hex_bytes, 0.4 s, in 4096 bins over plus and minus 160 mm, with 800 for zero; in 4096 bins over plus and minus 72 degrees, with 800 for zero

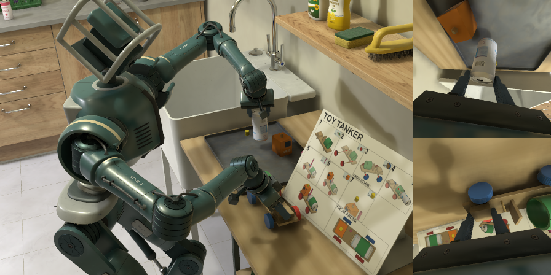R 145 951 1250, 50 85 18, -32 -1 95, 39. L 120 866 1703, 9 83 55, -100 5 9, 50. Base. Camera 1005, -4 49 87, 100 7 0

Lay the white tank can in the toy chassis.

800800800800800800BDAA12A9F6DA85FAFE704906800800800
